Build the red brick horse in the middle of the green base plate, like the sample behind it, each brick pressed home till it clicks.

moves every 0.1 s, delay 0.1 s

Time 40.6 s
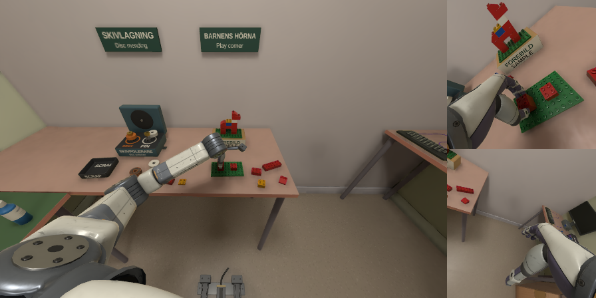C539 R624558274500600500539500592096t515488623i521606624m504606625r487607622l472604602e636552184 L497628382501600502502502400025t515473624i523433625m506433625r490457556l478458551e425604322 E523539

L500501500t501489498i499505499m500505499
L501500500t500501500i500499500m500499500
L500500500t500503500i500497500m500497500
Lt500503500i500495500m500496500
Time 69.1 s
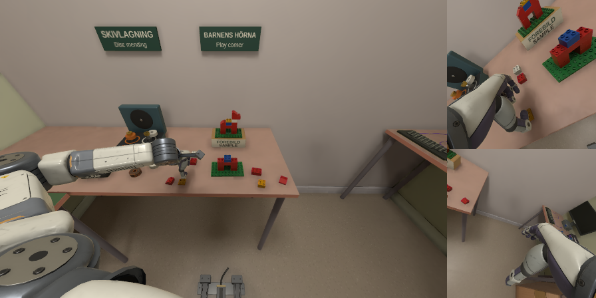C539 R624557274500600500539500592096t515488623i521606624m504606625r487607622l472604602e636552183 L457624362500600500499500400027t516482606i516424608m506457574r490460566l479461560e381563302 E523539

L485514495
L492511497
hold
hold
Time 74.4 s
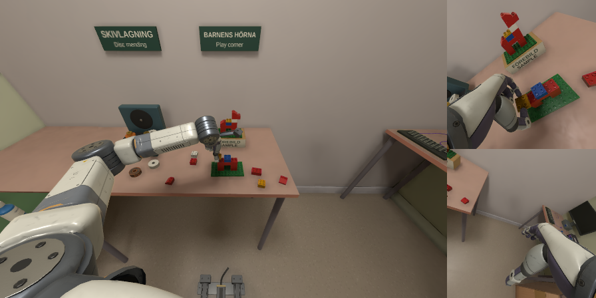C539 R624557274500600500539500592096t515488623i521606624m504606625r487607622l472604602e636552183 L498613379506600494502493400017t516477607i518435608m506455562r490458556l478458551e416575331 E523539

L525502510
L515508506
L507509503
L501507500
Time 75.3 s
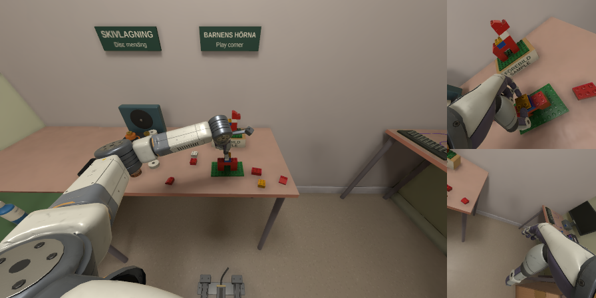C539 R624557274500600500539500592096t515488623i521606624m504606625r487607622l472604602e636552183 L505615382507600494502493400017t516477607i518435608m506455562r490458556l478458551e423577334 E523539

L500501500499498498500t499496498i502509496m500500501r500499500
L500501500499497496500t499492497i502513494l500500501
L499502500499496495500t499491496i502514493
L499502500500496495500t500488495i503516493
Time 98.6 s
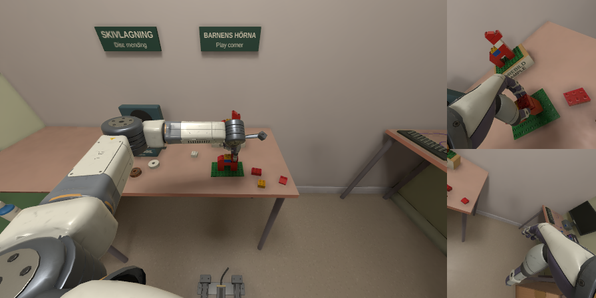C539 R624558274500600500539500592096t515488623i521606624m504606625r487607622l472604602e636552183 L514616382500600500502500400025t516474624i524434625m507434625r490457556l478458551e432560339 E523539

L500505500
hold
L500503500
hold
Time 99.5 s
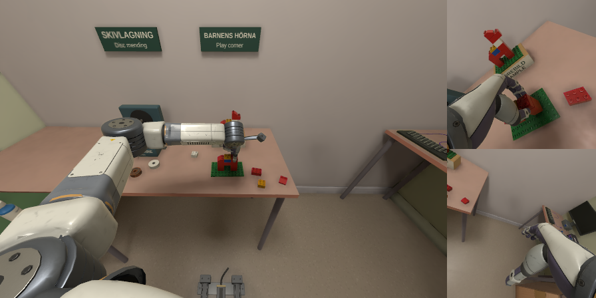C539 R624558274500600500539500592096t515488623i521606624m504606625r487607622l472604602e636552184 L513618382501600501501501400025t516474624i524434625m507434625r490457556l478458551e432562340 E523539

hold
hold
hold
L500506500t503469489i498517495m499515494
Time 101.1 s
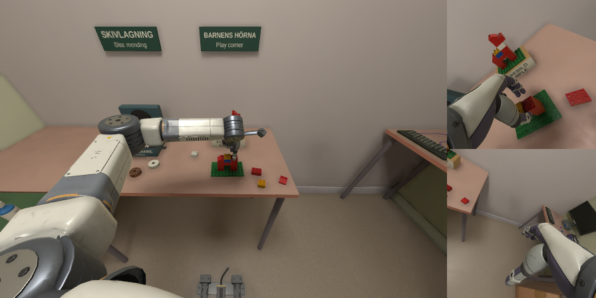C539 R624558274500600500539500592096t515488623i521606624m504606625r487607622l472604602e636552183 L512610383500600500501500400044t515483625i524424625m506424625r490459563l478461558e430557339 E523539

L471490514500502500500r500500502l501500502
L460500519500503500500r500500502
L454507522500503500500
L450512524500503500500r500501501e464503484
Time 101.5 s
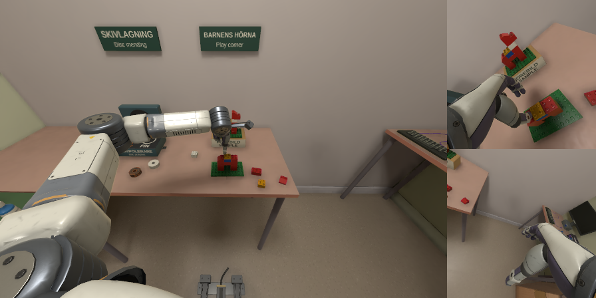C539 R624557274500600500539500592096t515488623i521606624m504606625r487607622l472604602e636552183 L498608389500600500497500400044t515483625i524424625m506424625r490459565l479461559e418557335 E523539

L450515524500504500500r500501501e467501484
L449516524500504500500
L451517524500504500500
L454516522501503500500
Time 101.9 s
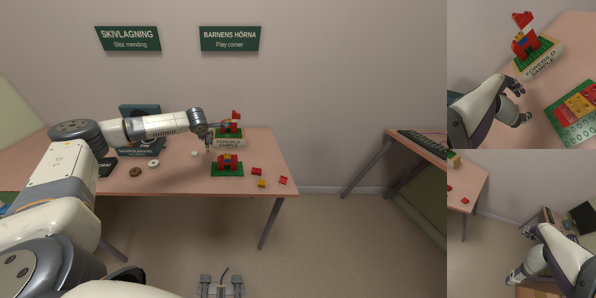C539 R624557274500600500539500592096t515488623i521606624m504606625r487607622l472604602e636552184 L476615400500600499491499400044t515483625i524424625m506424625r490460566l479461559e406558328 E523539

L458516520501503500500
L465515517500502500500
L472514514
L481514509500501500500
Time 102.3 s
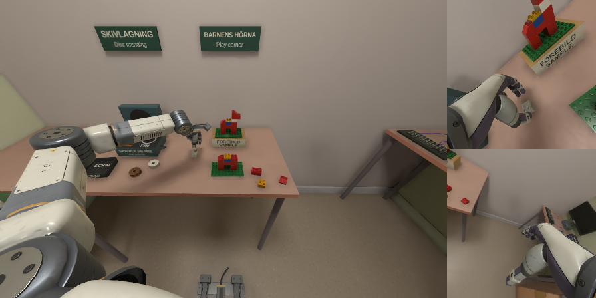C539 R624557274500600500539500592096t515488623i521606624m504606625r487607622l472604602e636552184 L462621406500600499489499401044t515483625i524424625m506424625r490460566l479461559e401560324 E523539

L488513505
L495509502
hold
hold
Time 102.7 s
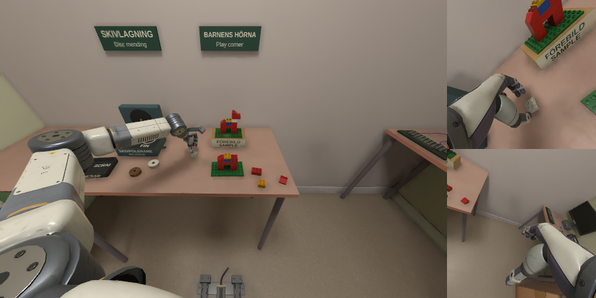C539 R624557274500600500539500592096t515488623i521606624m504606625r487607622l472604602e636552184 L460624407500600500488500401044t515483625i524424625m506424625r490460566l479461559e400561323 E523539

hold
L501508500
L501516500500501500500t500498500e503502502
L501521500t500494499i500502500m500502500r500500499l500500499
L501518500t500495500i500504500m500505500r500500501l500501500
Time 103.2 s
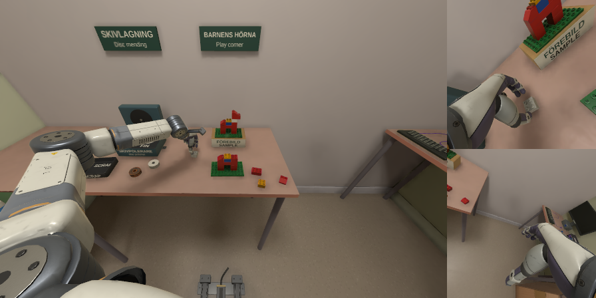C539 R624558274500600500539500592096t515488623i521606624m504606625r487607622l472604602e636552183 L460629407500600500487500401042t516481624i524424625m506424625r490460566l479461559e401563324 E523539

L500515500t499495500i500505500
L500510500i500505500m500505500r500500501
Lt500496500i500505500m500505500
Lt500496500i500505500m500505500
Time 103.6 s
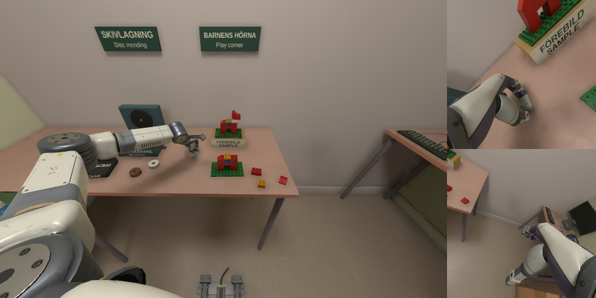C539 R624558274500600500539500592096t515488623i521606624m504606625r487607622l472604602e636552183 L460634407500600500487500401032t515477624i524430625m506430625r490460567l478461560e401564324 E523539

Lt500499500i500505500m500505500
Lt501491498i499504499m500504499r500500499
Lt502474492i498510497m500510496r500500497l501499498
Lt505460483i498517494m499517492
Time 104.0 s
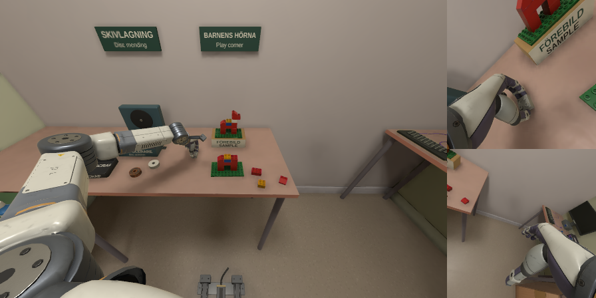C539 R624558274500600500539500592096t515488623i521606624m504606625r487607622l472604602e636552183 L460634407500600500487500401028t515476624i524433625m506433626r490460566l479461559e401564324 E523539

Lt505459481i498520493m499519491r500500497l501499497
L500497500t505459481i498522492m499521490r500500497
L500491500i497522492r500500497l500500498
L502482499r500500497l500500498
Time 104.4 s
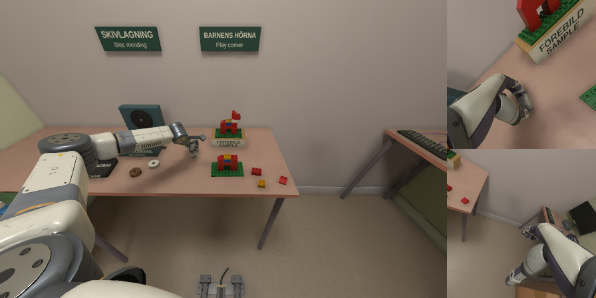C539 R624558274500600500539500592096t515488623i521606624m504606625r487607622l472604602e636552183 L460633407500600500488500401025t515473624i524433625m506433625r490460562l479460556e401564324 E523539

L505474498r500500497l500500498
L512468494500498500500
L522465490500497500500r500499497l500499498
L532468485500497500500e511488509
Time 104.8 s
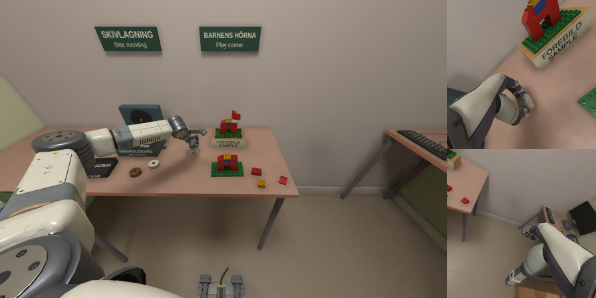C539 R624558274500600500539500592096t515488623i521606624m504606625r487607622l472604602e636552183 L464622406500600500489500401025t515473624i523433625m506433625r490460559l479460554e401561324 E523539

L540473482500497500500
L544478479500497501500r500499499l500499498
L547483477500496500500
L549486477500496500500
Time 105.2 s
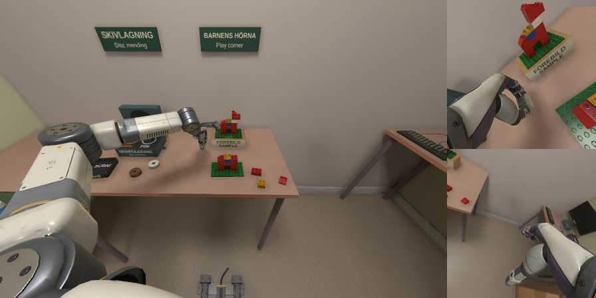C539 R624558274500600500539500592096t515488623i521606624m504606625r487607622l472604602e636552183 L482611397500600500494500400025t515473624i523433625m505433625r490459557l478459551e408558329 E523539

L549487477499496500500r499499499e531494517
L548488477499497500500e534492517
L546490478500497500500
L542493480500497500500
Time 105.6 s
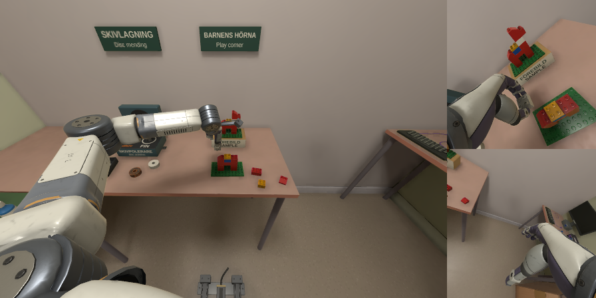C539 R624558274500600500539500592096t515488623i521606624m504606625r487607622l472604602e636552183 L498607389500600500499500400025t515473624i523433625m505433625r490458556l478458551e421555336 E523539

L537497482
L529503486500498500500
L521509490
L513512494
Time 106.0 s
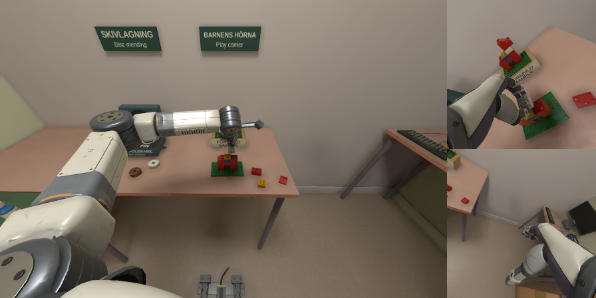C539 R624558274500600500539500592096t515488623i521606624m504606625r487607622l472604602e636552183 L512606383500600500502500400025t515473624i523433625m505433625r490458556l478458551e431556339 E523539

L506512497
L502509499
Le500499500
hold
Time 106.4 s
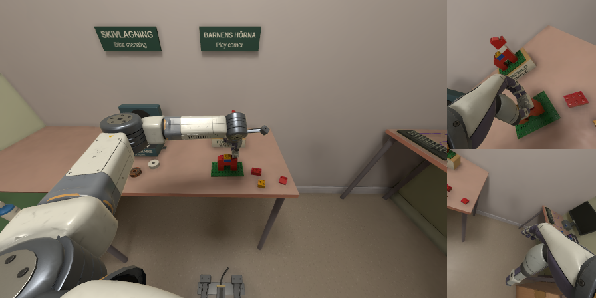C539 R624557274500600500539500592096t515488623i521606624m504606625r487607622l472604602e636552183 L515610382500600500502500400025t515473624i523433625m505433625r490458556l478458551e433558339 E523539

hold
Lt504460481r500499499
hold
L498501500500501500500
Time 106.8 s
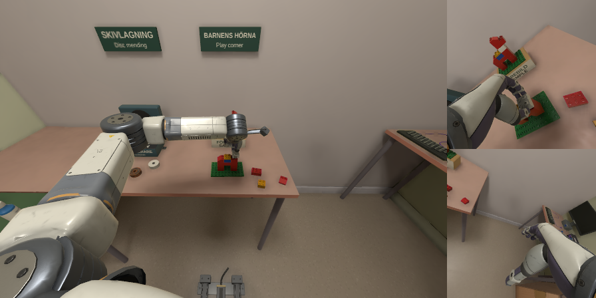C539 R624558274500600500539500592096t515488623i521606624m504606625r487607622l472604602e636552183 L515611382500600500502500400025t515473624i523433625m505433625r490457556l478458551e433558339 E523539

L496502500500502500500
L496503500
L497503500
L499504500
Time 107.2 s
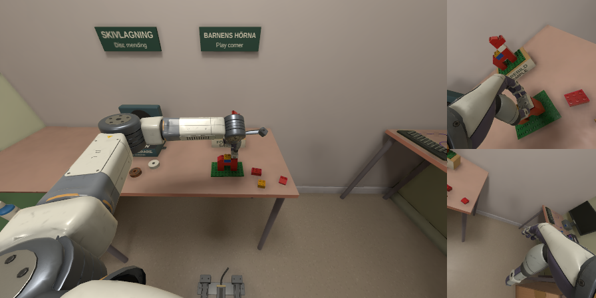C539 R624558274500600500539500592096t515488623i521606624m504606625r487607622l472604602e636552183 L514611382500600500500500400025t515473624i523433625m505433625r490457556l478458551e431558339 E523539

L500505500
L500504500
hold
L500503500
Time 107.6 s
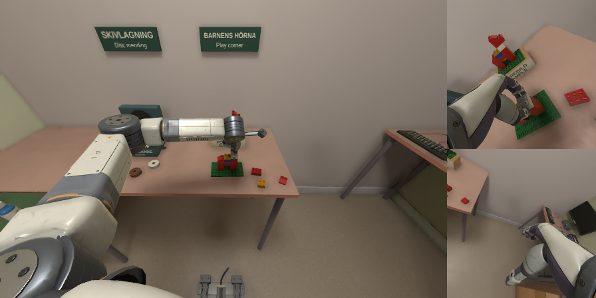C539 R624558274500600500539500592096t515488623i521606624m504606625r487607622l472604602e636552183 L513612382500600501500501400025t515473624i523433625m505433625r490457556l478458551e431559339 E523539

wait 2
L500507500
L500511500
L500513500
L500515500
L500514500
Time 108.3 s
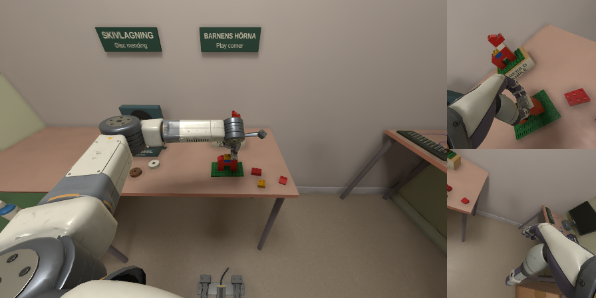C539 R624558274500600500539500592096t515488623i521606624m504606625r487607622l472604602e636552184 L514614382501600501500501400025t514473624i523433625m505433625r490457556l478458551e432560340 E523539

hold
hold
L500506500t504468488i498516495m500515494
L500501500t501488498i499506499m500505499
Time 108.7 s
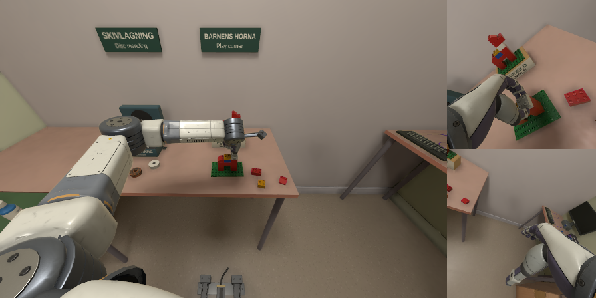C539 R624558274500600500539500592096t515488623i521606624m504606625r487607622l472604602e636552183 L514613382501600501500501400025t515473624i523433625m506433625r490457556l478458551e431560339 E523539

L500500500t500501500i500499500m500499500
Lt500503500i500497500m500497500
Lt500504500i500495500m500496500
Lt500503500m500497500
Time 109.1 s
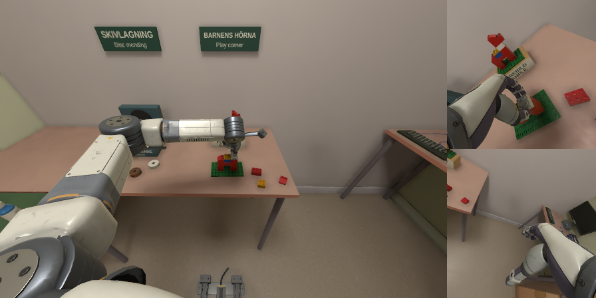C539 R624558274500600500539500592096t515488623i521606624m504606625r487607622l472604602e636552183 L513613382500600500500500400032t514477624i523430625m505430625r490457556l478458551e431559339 E523539

L500500500i500499500
L500498500t500506500i500496500m500495500r500502504l500501504
L500492500t501505500r500501504l500501503
L501485500i501496500m501496500r500502507l501502506
L504481499500501500500l500500503e502489501
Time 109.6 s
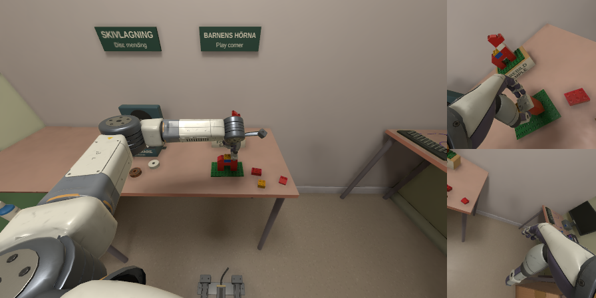C539 R624558274500600500539500592096t515488623i521606624m504606625r487607622l472604602e636552183 L513611382500600500500500400043t515483624i523424625m506424625r490459560l478460554e431558339 E523539

L509482498500502500500r500500504l500499503e507489503
L518489496500503500500r500500502l500500502e514492503
L526499494499504500500t500499500r500500502
L535509492500507500500
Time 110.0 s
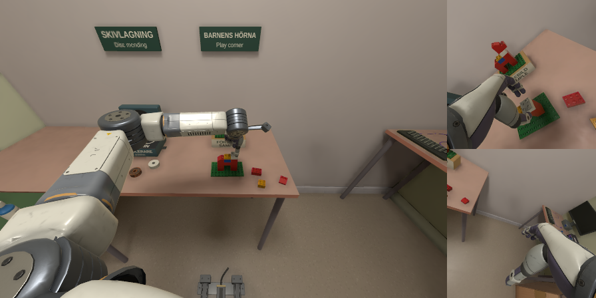C539 R624558274500600500539500592096t515488623i521606624m504606625r487607622l472604602e636552183 L520606380500600500496500400044t515483624i524424625m506424625r490459564l478460558e436555340 E523539

L540517491500508500500r500500502l501500501
L539523491500509500500l501500501
L534527491500508500500
L524529494500507500500l500501501e518513500
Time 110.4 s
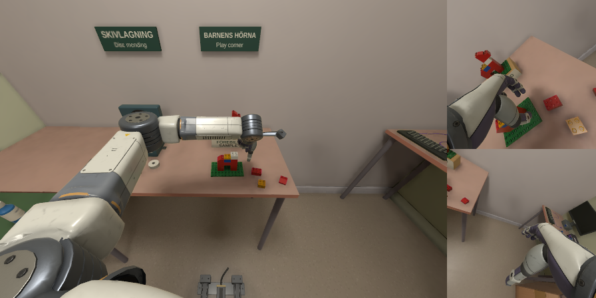C539 R624558274500600500539500592096t515488623i521606624m504606625r487607622l472604602e636552183 L534614377500600500485500401044t515482624i524424625m506424625r490459566l479460559e447560341 E523539

L516528496500505500500e513510500
Re500501501 L508523498500504500500
L503518499
L501509500
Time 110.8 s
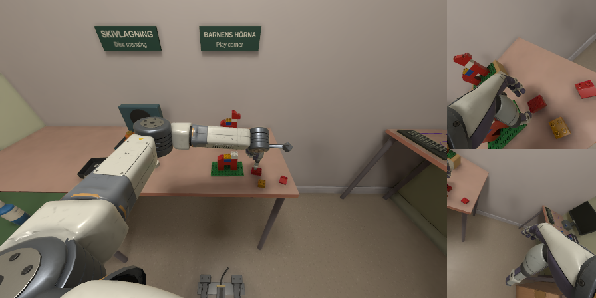C539 R624557274500600500539500592096t515488623i521606624m504606625r487607622l472604602e636552183 L539623376499600500479499402044t515482624i524424625m506424625r490460566l478461560e451563341 E523539

hold
hold
hold
L500508501
L501516501
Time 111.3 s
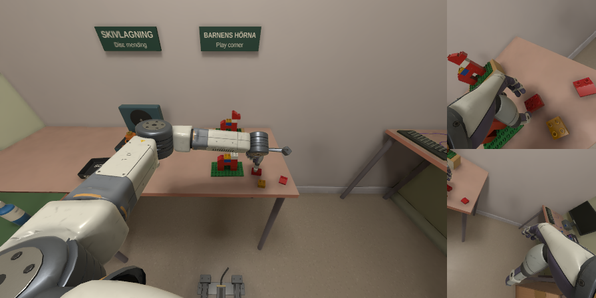C539 R624558274500600500539500592096t515488623i521606624m504606625r487607622l472604602e636552183 L539625376500600500479500402044t515482624i524424625m506424625r490460566l478461560e451564341 E523539

L501521501t500495500i499503500m500502500r500500499l501500499
L501518500i500505500m500505500l501500500
L500514500501500499500i500505500
L500509500t500496500i500505500m500505500
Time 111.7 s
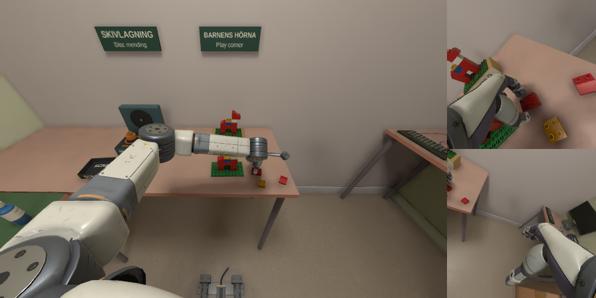C539 R624558274500600500539500592096t515488623i521606624m504606625r487607622l472604602e636552183 L539632376500600500479500402035t515478624i524428625m506428625r490460566l479461559e452568341 E523539

L499505500i500505500m500505500
Lt500497500i500505500m500505500
Lt500496500i500505500m500505500
Lt500494499i500503499m500503499
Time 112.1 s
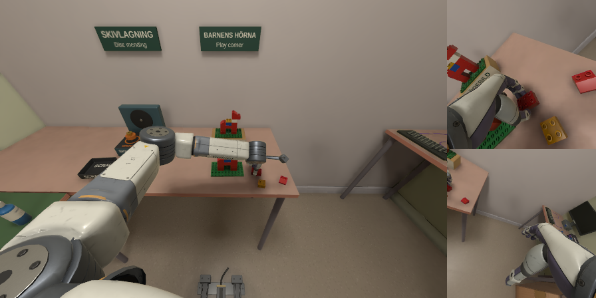C539 R624558274500600500539500592096t515488623i521606624m504606625r487607622l472604602e636552183 L539633376500600500479500402029t515477624i524432626m506432625r490460566l479461560e452569341 E523539

Lt502477493i499510497m499510496r500500498l500499498
Lt504462485i498517494m499516493r500500497l500500497
Lt505459481i497520493m499519491
L500497500t505459481i497522492m499521491r500500497l501500497
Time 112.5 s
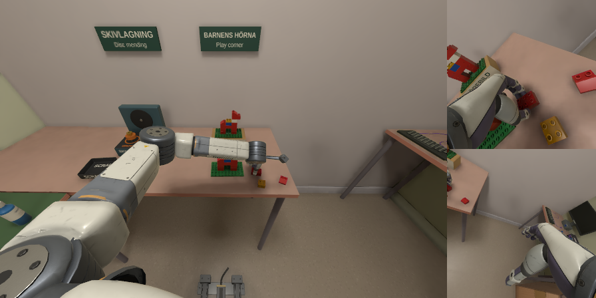C539 R624558274500600500539500592096t515488623i521606624m504606625r487607622l472604602e636552183 L539633376500600500479500402025t516473624i524433625m506433625r490460563l479461557e452569341 E523539

L500491500r500500497
L500482500l501499498
L499474500500498500500r500500497l500499498
L496466501500496501500
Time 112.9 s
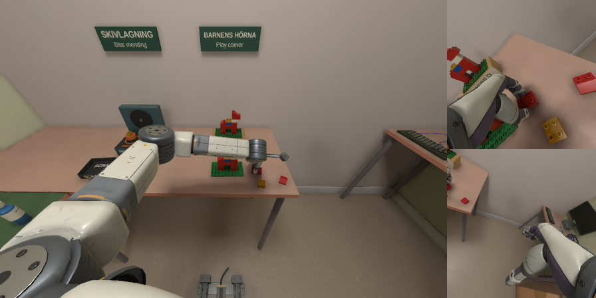C539 R624558274500600500539500592096t515488623i521606624m504606625r487607622l472604602e636552183 L539627376500600500480500402025t516473624i524433625m506433625r490460560l479460554e451566341 E523539

L491459502500494501500t504460481r500499497l500500498e495478502
L484455504500493500500e490475502
Re500500500 L477457505499492500500r500499498l500499498
L470464507499492500500
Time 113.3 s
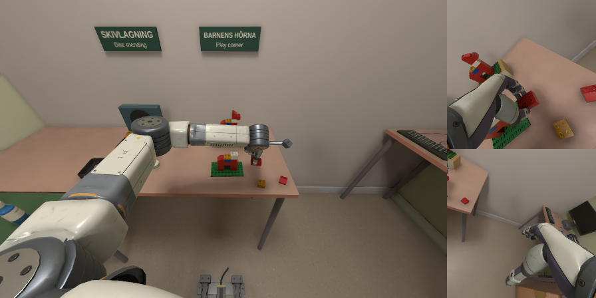C539 R624557274500600500539500592096t515488623i521606624m504606625r487607622l472604602e636552184 L533610377500600500489500401025t515473624i524433625m506433625r490459557l479460552e447557342 E523539

L465471508500492500500
L464482507500493500500m500521490r500499499l500499499
L467489507500494500500
L473496506500496500500
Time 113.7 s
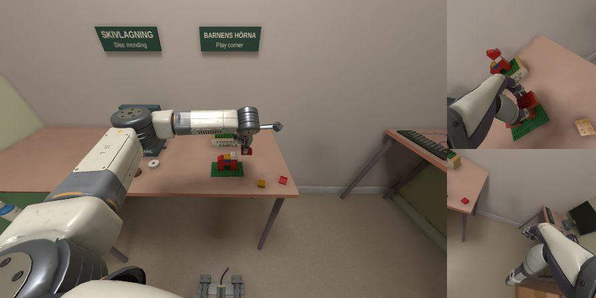C539 R624558274500600500539500592096t515488623i521606624m504606625r487607622l472604602e636552183 L521603380500600500498500400025t515473624i525433625m507433625r490458556l478458551e437554340 E523539

L479503505500497501500
L486509503
L493511502
L498509501
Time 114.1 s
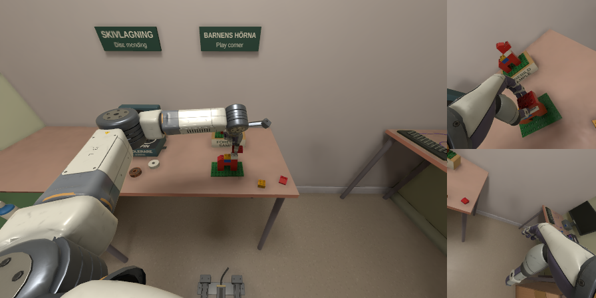C539 R624558274500600500539500592096t515488623i521606624m504606625r487607622l472604602e636552183 L514604381500600500502500400025t515473624i525434625m508433625r490458556l478458551e432555339 E523539

L500504500500499500500
L500501500
Lt506459481r499499500
hold
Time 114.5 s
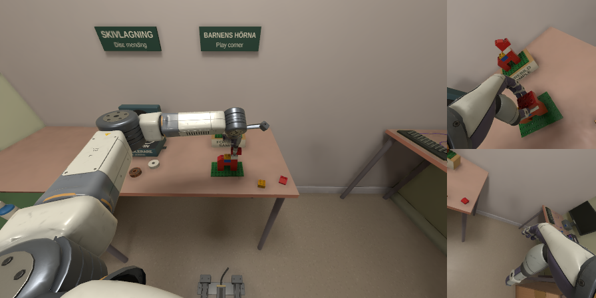C539 R624558274500600500539500592096t515488623i521606624m504606625r487607622l472604602e636552183 L513606382500600500503500400025t515473624i525434625m508433625r490458556l478458551e432556339 E523539

hold
L500502500500498500500
L500504501500496500500
L500506501
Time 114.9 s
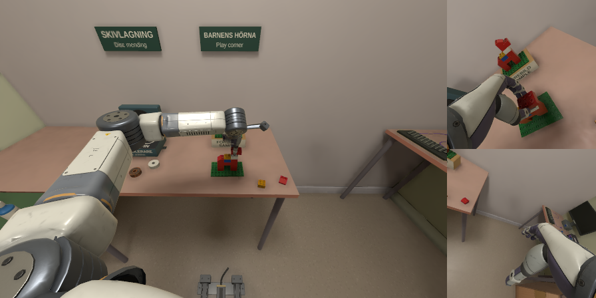C539 R624558274500600500539500592096t515488623i521606624m504606625r487607622l472604602e636552183 L513606382500600500504500400025t516473624i525434625m508433625r490457556l478458551e432556339 E523539

L501506500
hold
L500503500
hold
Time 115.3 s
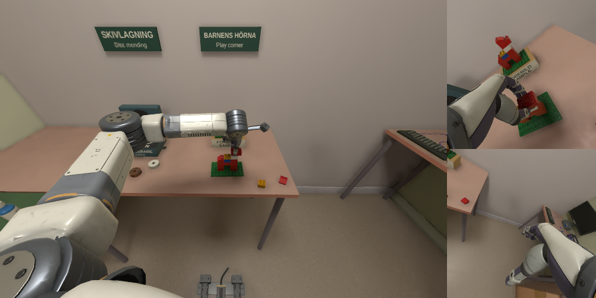C539 R624558274500600500539500592096t515488623i521606624m504606625r487607622l472604602e636552183 L513607382500600500506501400025t515473624i525434625m508433625r490457556l478458551e433557340 E523539

L500503500
hold
L500505500
L500509500t507459481i496522492
L500512500
L500515500
L500515500
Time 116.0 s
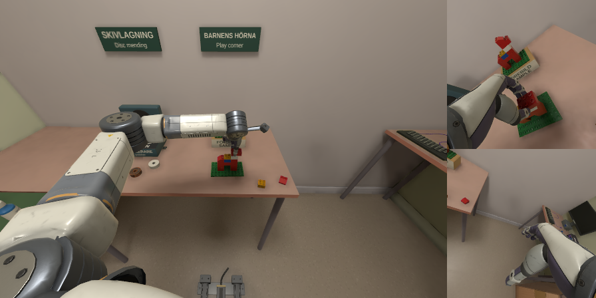C539 R624558274500600500539500592096t515488623i521606624m504606625r487607622l472604602e636552184 L513608382500600501506501400025t516474624i525434625m508433625r490457556l478458551e433558340 E523539

Lt504459481i496521492m497520491
hold
hold
hold
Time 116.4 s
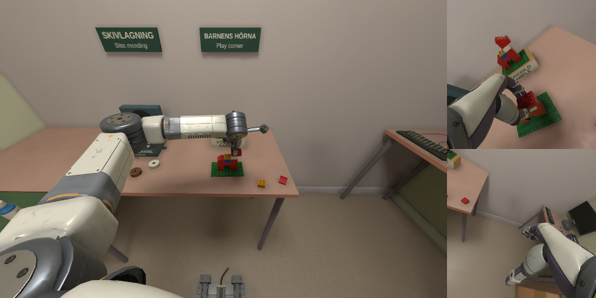C539 R624558274500600500539500592096t515488623i521606624m504606625r487607622l472604602e636552184 L514608383501600501506501400025t514473624i524434625m506433625r490457556l478458551e433558340 E523539

L499507500t504468488i498516495m500516494
L499501500t501489497i499506498m500506498e499496500
L499500500t500501500i500499500m500499500e499494500
L499500500t500503500i500497500m499497500e500497500
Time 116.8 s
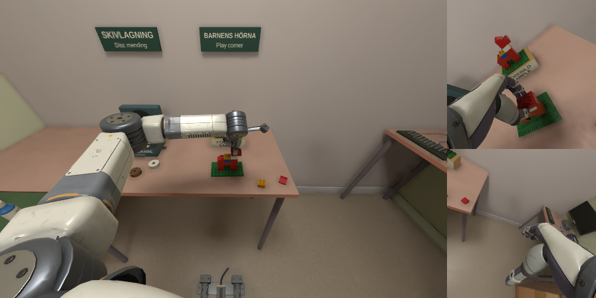C539 R624558274500600500539500592096t515488623i521606624m504606625r487607622l472604602e636552183 L513608382500600500506500400026t514475624i524433625m506433625r490457556l478458551e433556339 E523539

Lt500504500i500495500m500495500
hold
Lt500503500i500499500m500499500r500500501l500500501
L500499500t500506500i500495500m500496500r500502503l500502504
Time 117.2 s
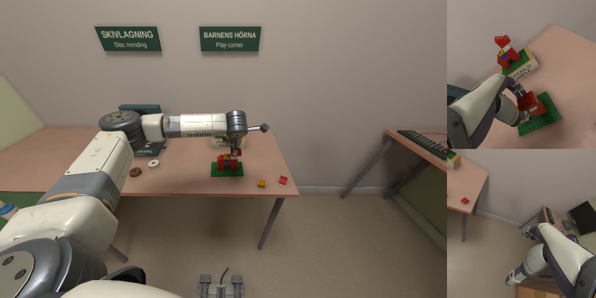C539 R624557274500600500539500592096t515488623i521606624m504606625r487607622l472604602e636552183 L513608382500600500506500400035t514478624i524428625m506428625r490457556l478458551e433556339 E523539

L500492500t501505500r500502506l500501503
L501484500t501503500r500500504l501501504
L506480498500504500500r500500502
L513482496500510500500m500499500r500500502l501502504
